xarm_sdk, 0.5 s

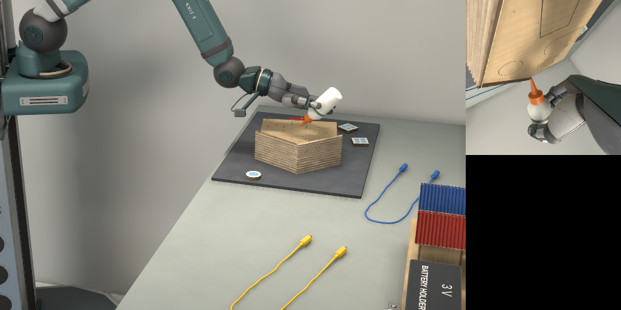R 695 -284 159, 57 -82 3, 76 51 -39, 30, tips 15 24 124, 21 68 125, 4 70 126. Base. Camera 265 -1900 762, 13 91 -40, 99 -13 1
arm.set_servo_cartesian([694.6, -284.2, 159.1, -85.7, 66.7, -141.6])
arm.set_gripper_position(269)
arm.move_thumb(15.2, 23.6, 124.1)
arm.move_index(20.6, 67.6, 125.1)
arm.move_middle(3.9, 70.4, 125.7)
base.move(0.0, 0.0, 0.0)

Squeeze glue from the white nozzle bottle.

arm.set_servo_cartesian([687.5, -289.3, 139.3, -85.3, 66.7, -141.8])
arm.set_gripper_position(138)
arm.move_thumb(14.9, 34.6, 121.6)
arm.move_index(20.3, 61.2, 123.5)
arm.move_middle(4.1, 66.4, 124.5)
